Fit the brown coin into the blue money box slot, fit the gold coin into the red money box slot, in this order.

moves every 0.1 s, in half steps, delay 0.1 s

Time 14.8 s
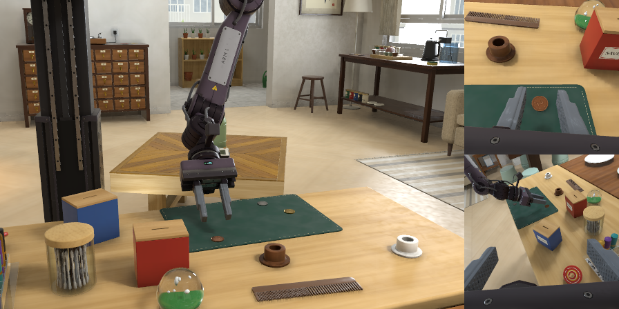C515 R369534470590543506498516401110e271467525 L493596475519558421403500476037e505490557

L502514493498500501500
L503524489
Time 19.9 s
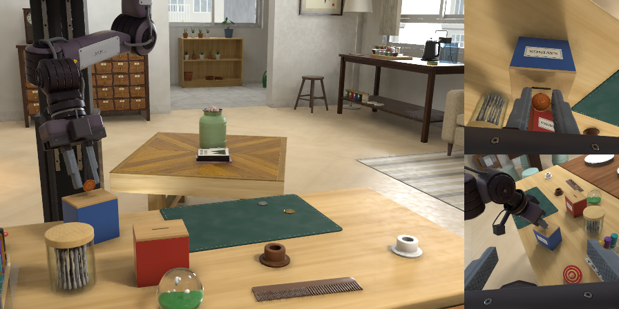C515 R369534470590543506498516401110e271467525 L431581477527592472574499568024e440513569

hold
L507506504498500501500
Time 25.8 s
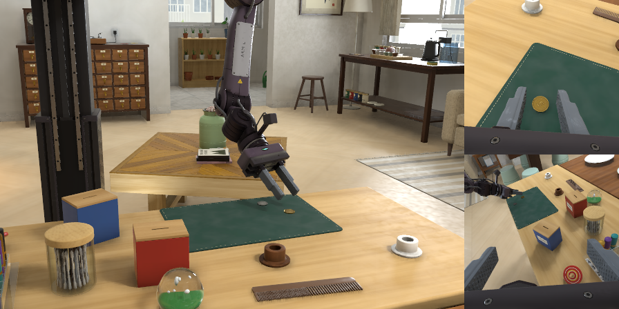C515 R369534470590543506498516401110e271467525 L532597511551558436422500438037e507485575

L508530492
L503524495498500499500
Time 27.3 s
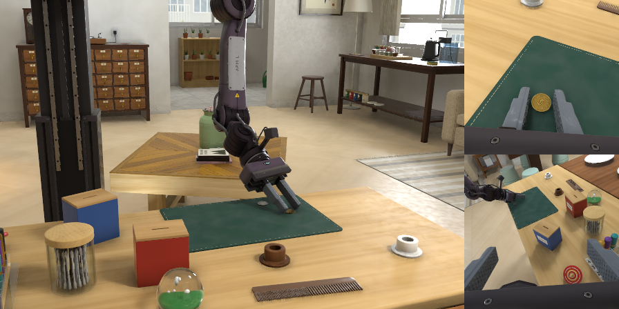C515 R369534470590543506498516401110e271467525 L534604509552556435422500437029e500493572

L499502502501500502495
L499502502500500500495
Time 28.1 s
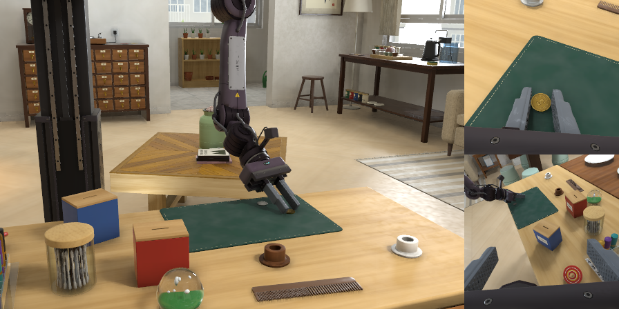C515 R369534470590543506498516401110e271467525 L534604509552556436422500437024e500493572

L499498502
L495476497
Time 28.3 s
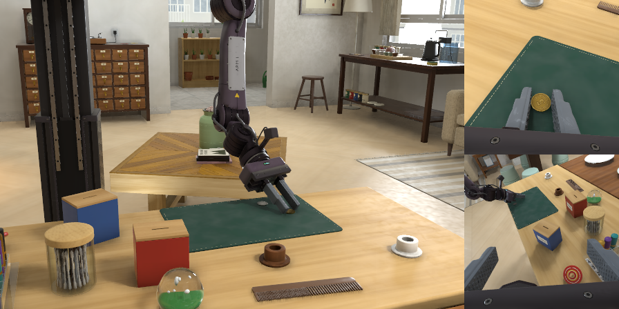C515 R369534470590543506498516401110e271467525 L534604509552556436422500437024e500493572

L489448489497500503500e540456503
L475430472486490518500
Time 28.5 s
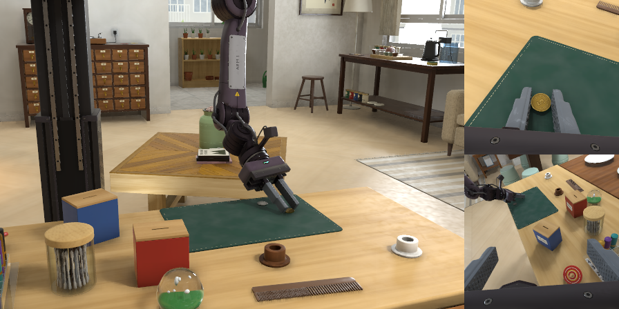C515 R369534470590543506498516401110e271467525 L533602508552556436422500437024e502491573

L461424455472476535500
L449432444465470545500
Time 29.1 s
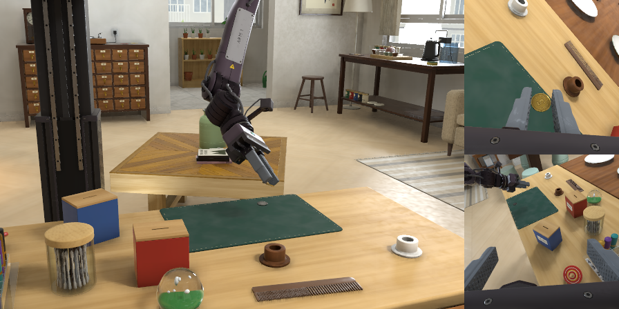C515 R369534470590543506498516401110e271467525 L520583493546557432454449427024e511480575

L442476439463464560500
L442480439467464561500
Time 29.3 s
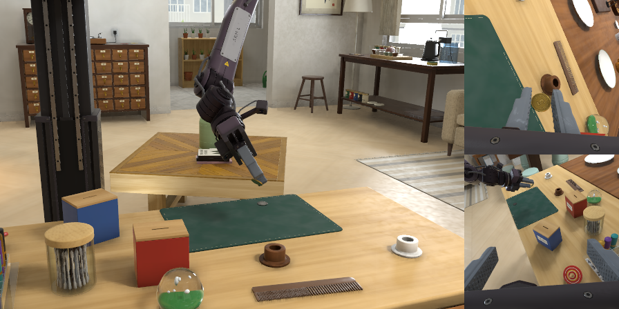C515 R369534470590543506498516401110e271467525 L513580485543557430478431431024e509482575

L442484439470464562500
L441488437474462563500
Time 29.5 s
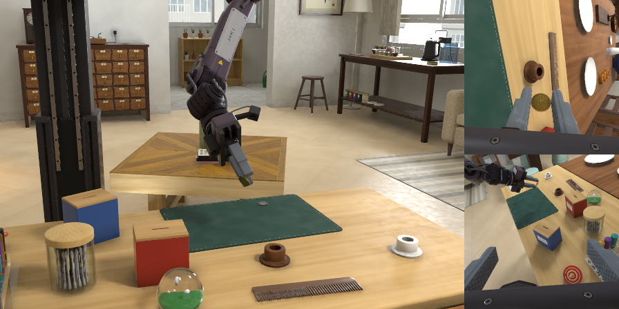C515 R369534470590543506498516401110e271467525 L507577478540557428504421439024e507484575

L440490440483462565500
L440492440490460567500
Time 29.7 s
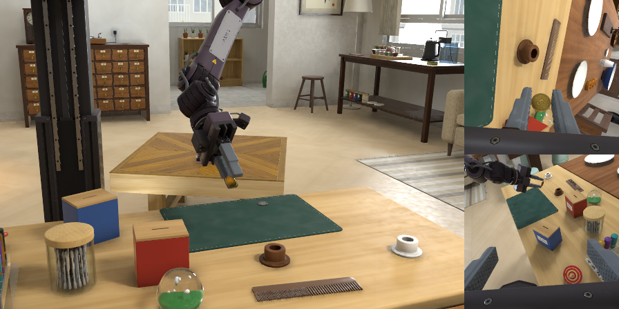C515 R369534470590543506498516401110e271467525 L501576471536559428532419450024e504488574

L440494440494456568500e466538481
L438496440498454567500
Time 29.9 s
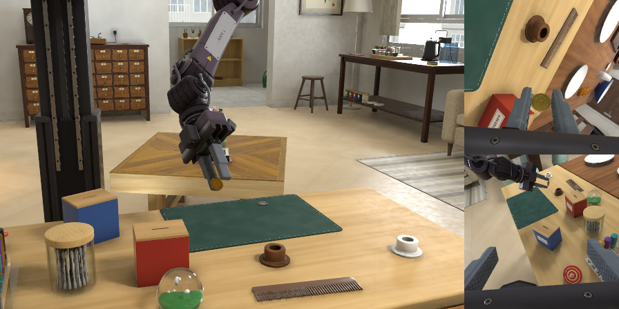C515 R369534470590543506498516401110e271467525 L494576464532564430559429461024e501492573

L440498442504452565500
L441504444509448562500
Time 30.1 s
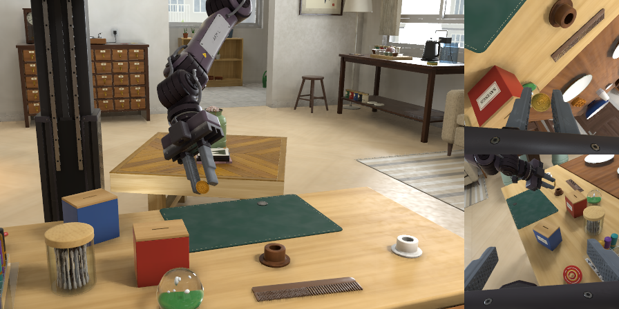C515 R369534470590543505498516401110e271467525 L487575457526571435581447474024e496497571

L443506445514444558500
L449510452518446551500
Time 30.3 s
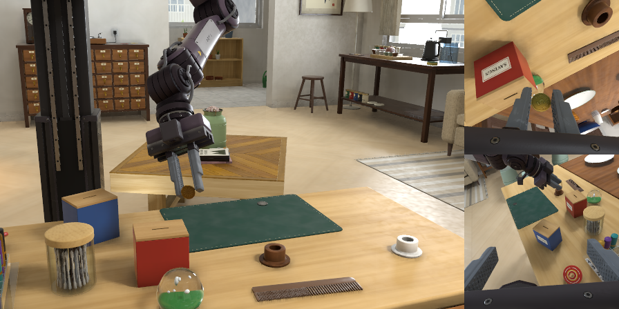C515 R369534470590543505498516401110e271467525 L481576451521579442594468491024e488503567

L456516462518454543500
L468522476516468529500
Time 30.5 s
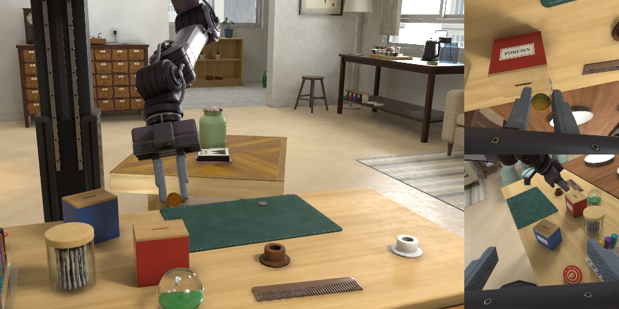C515 R369534470590543506498516401110e271467525 L475577445515586451599488510024e477509560

L482522488514482515500
L495512497
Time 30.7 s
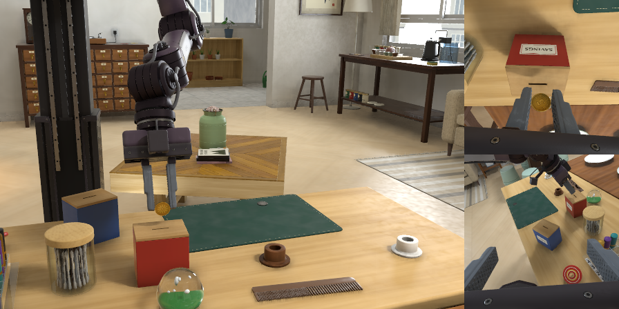C515 R369534470590543506498516401110e271467525 L471579442511590459597499523024e469512553

L502502501502498501500
L503500503
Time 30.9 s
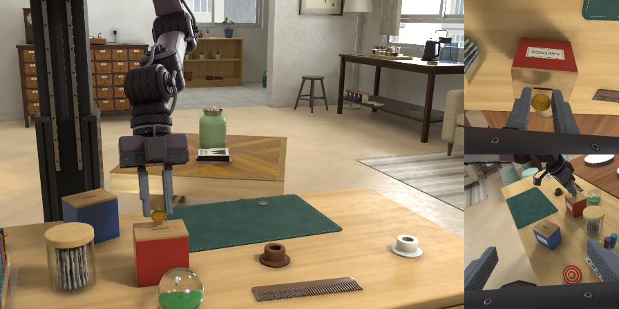C515 R369534470590543506498516401110e271467525 L470581441510592462597500526024e467512550

hold
hold
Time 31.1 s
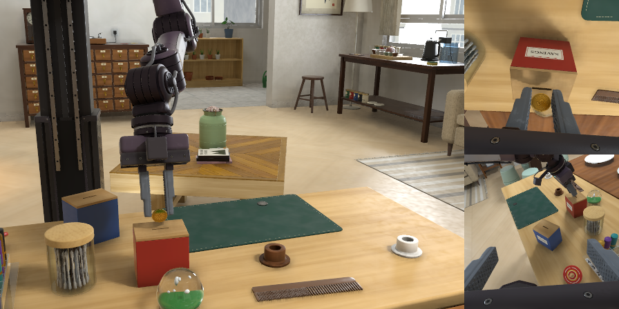C515 R369534470590543506498516401110e271467525 L470581441510592463597500526024e467512550

hold
L495506497
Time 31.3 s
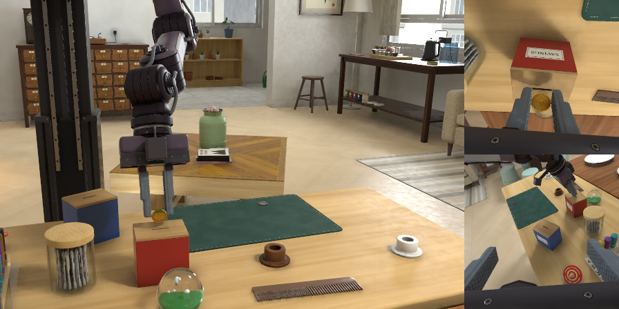C515 R369534470590543506498516401110e271467525 L470581441510592463597500526024e467512550

L490512494
L493510498
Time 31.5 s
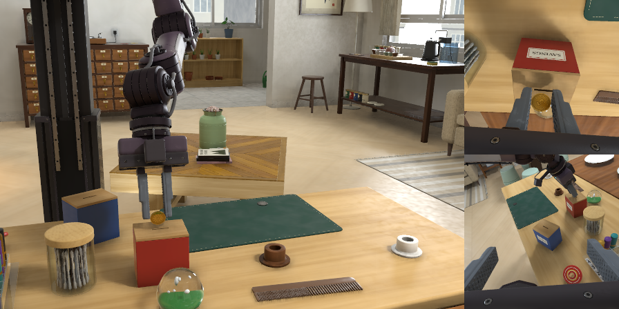C515 R369534470590543506498516401110e271467525 L469582440510592463597500526024e467512550

L500506500
L505504503
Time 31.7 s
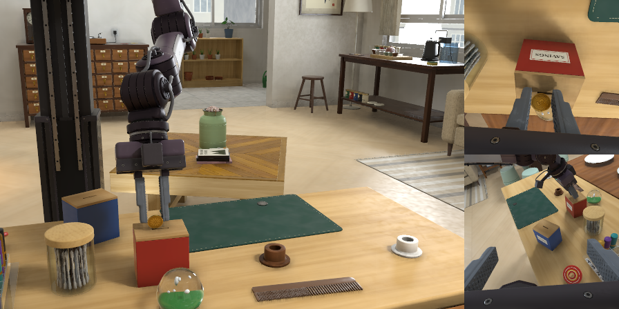C515 R369534470590543506498516401110e271467525 L469584440510592463597500526024e466512549

L507502504
L507502504
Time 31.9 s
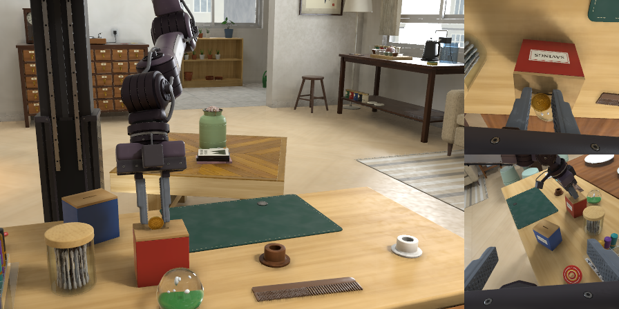C515 R369534470590543506498516401110e271467525 L469584440510592463597500526024e467512549

L507502504
L505502503
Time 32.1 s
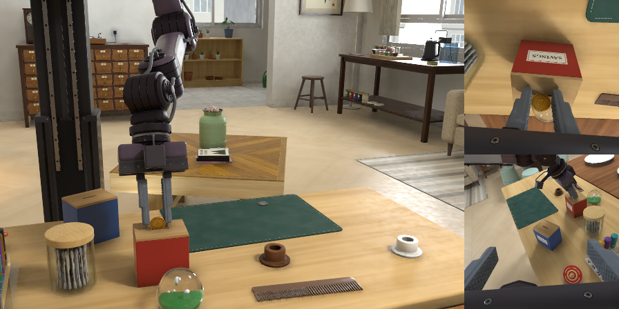C515 R369534470590543506498516401110e271467525 L470584440510592462597500526024e467512549

L503502503
hold
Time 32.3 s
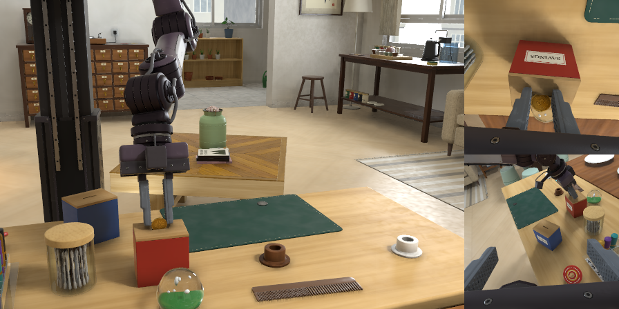C515 R369534470590543506498516401110e271467525 L470585440510592462597500526024e467512549

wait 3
L503502503
hold
hold
L501502504500500500514
L501502504500500500513
hold
hold
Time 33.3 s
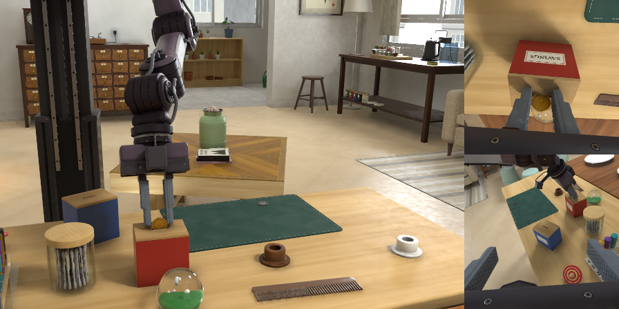C515 R369534470590543506498516401110e271467525 L470585440510592462597500526024e467512549

hold
hold
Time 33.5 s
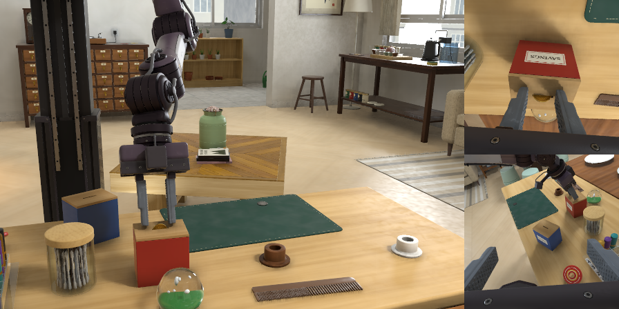C515 R369534470590543506498516401110e271467525 L470585440510592462597500526037e467512549

hold
hold
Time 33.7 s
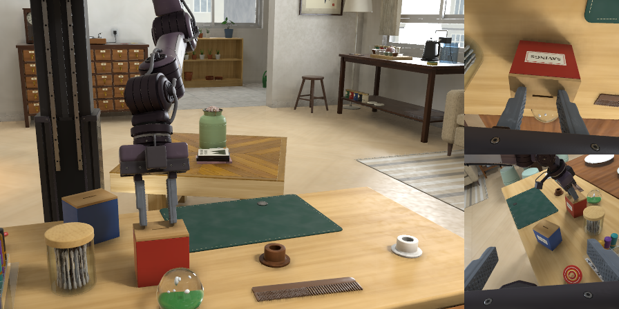C515 R369534470590543506498516401110e271467525 L470585440510592462597500526037e467512549

hold
L502484506496500499500
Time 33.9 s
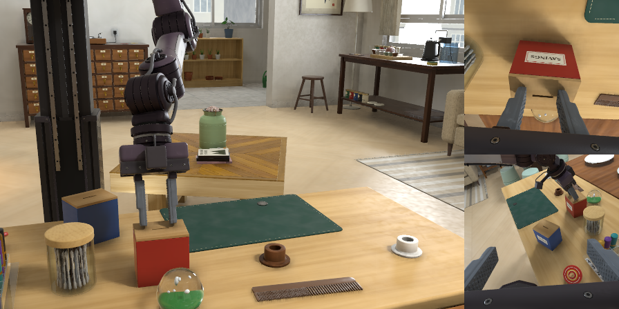C515 R369534470590543506498516401110e271467525 L470585440510592462597500526037e467512549

L502468508489500497515
L500452515480500495500
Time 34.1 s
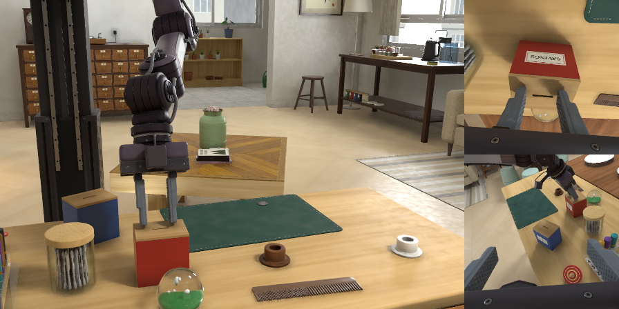C515 R369534470590543506498516401110e271467525 L470584441510592461597500526037e467512550

L496442524473500493533
L493440533471500492500
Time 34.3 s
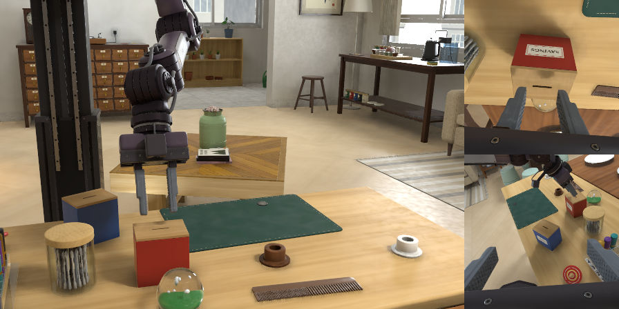C515 R369534470590543506498516401110e271467525 L470579442512588455597500526037e469512556

L490442538471500493540
L489442544473500493540
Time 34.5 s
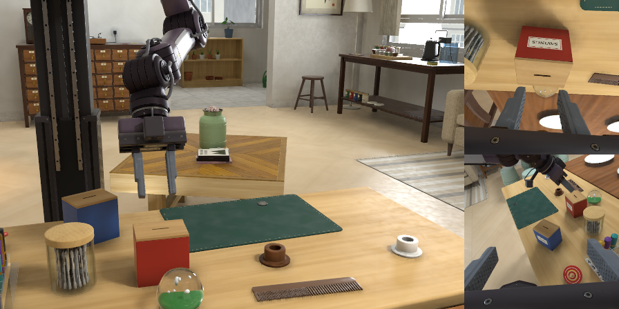C515 R369534470590543506498516401110e271467525 L469572445515583446597500526046e473510564

L489440549475500492540
L489442551480500495528
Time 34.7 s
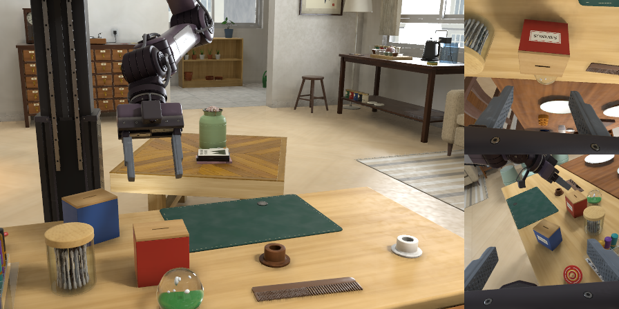C515 R369534470590543506498516401110e271467525 L468566450517576438597500526075e476508572

L489448549484500496520
L490462540489500497500
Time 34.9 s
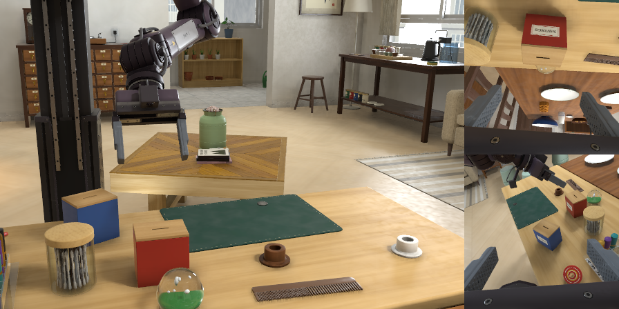C515 R369534470590543506498516401110e271467525 L466559456518571432597500526103e479505579

L495474528493500498500
L497486513
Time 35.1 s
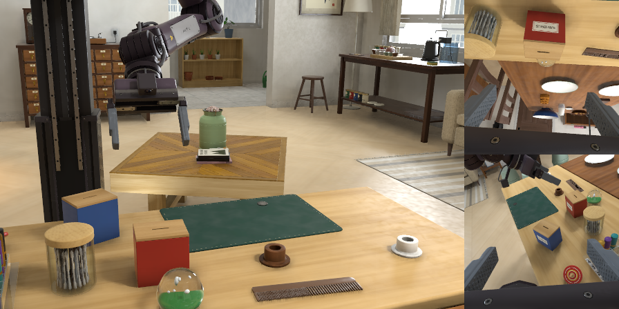C515 R369534470590543506498516401110e271467525 L465555460519568429597500526109e481502583

hold
hold
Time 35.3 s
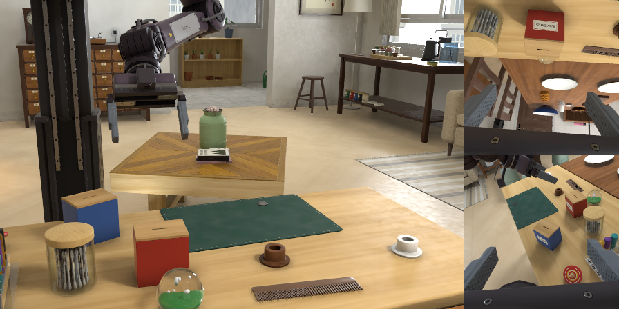C515 R369534470590543506498516401110e271467525 L465553462519567428597500526109e482501585

hold
L501500504
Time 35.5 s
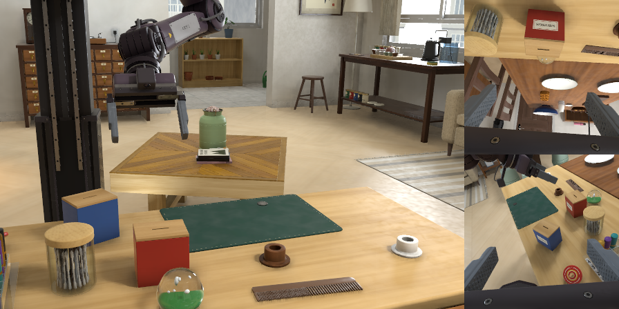C515 R369534470590543506498516401110e271467525 L465553461519567428597500526109e482502585

hold
hold
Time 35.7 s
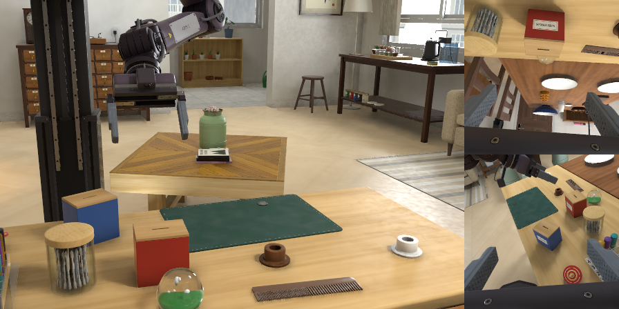C515 R369534470590543506498516401110e271467525 L465553462519567428597500526109e482501585

hold
hold
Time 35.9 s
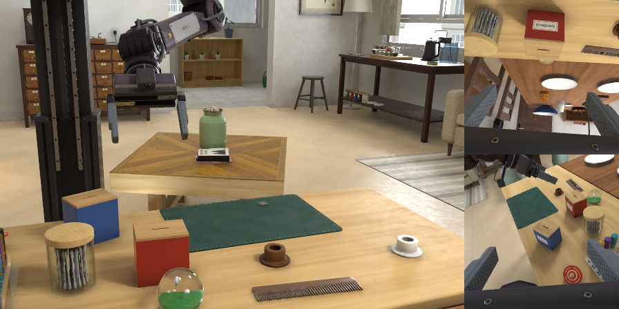C515 R369534470590543506498516401110e271467525 L465553462519567428597500526109e482501585

hold
hold
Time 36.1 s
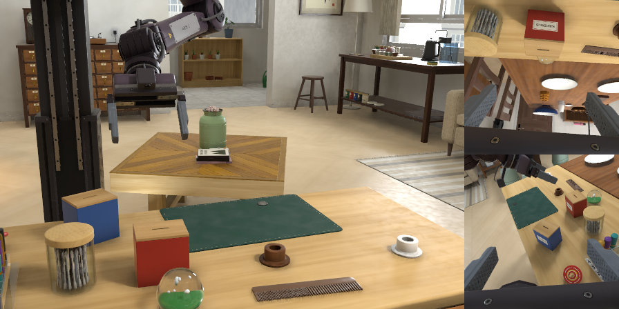C515 R369534470590543506498516401110e271467525 L465553462519567428597500526109e482501585

hold
hold
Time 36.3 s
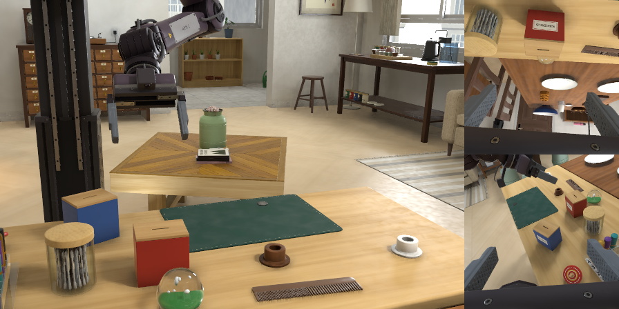C515 R369534470590543506498516401110e271467525 L465553462519567428597500526109e482501585

hold
hold
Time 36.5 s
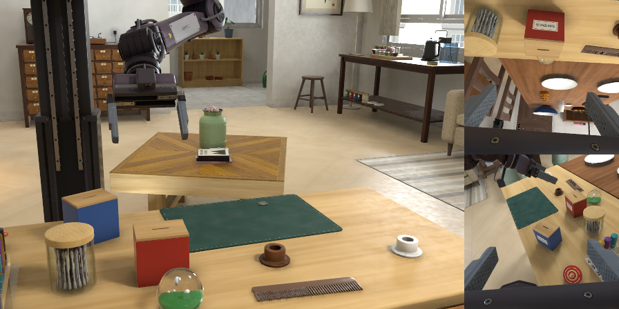C515 R369534470590543506498516401110e271467525 L465553462519567428597500526109e482501585

done
